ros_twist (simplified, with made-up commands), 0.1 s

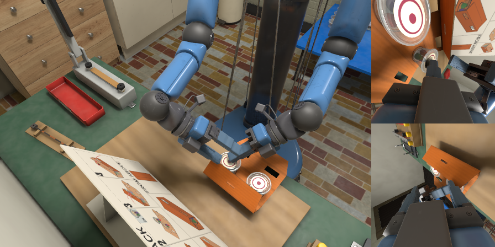R 577 -7 959, -4 82 -57, 1 -57 -82, 75. L 538 5 894, 45 -68 -57, 32 -48 82, 0. Camera 955 87 1573, -55 -30 -78, -40 92 -7

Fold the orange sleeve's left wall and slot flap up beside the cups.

right_twist: {linear: {x: 0.102, y: -0.033, z: 0.054}, angular: {x: 0.01, y: 0.20, z: -0.12}}
right_gripper: {position: 0.035}
left_twist: {linear: {x: 0.000, y: 0.000, z: 0.000}, angular: {x: 0.00, y: 0.00, z: 0.00}}
left_gripper: {position: 0.000}
